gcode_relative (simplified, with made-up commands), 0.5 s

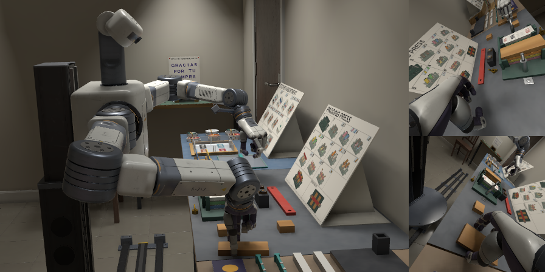R 346 -327 820, 0 0 -100, 13 99 0, 58, tips 15 10 124, 24 83 126, 6 83 126, -10 40 66, -22 39 60. L 476 217 888, -1 -1 -100, -50 86 0, 17, tips 17 -24 106, 17 -70 108, 6 -43 75, -10 -41 66, -21 -39 60. Base. Camera 213 -1449 1328, 6 98 -21, 100 -7 -3

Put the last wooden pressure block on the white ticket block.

T1 G91 G1 X0.3 Y-0.1 Z-2.9 A0.0 B-0.4 C-0.4 S52.5
T1 M100 (thumb) -0.1 4.9 0.0
T1 M100 (index) 0.0 -5.7 0.0
T1 M100 (middle) 0.0 -4.9 0.0
T2 G91 G1 X0.0 Y0.0 Z0.0 A0.0 B0.0 C0.0 S17.0
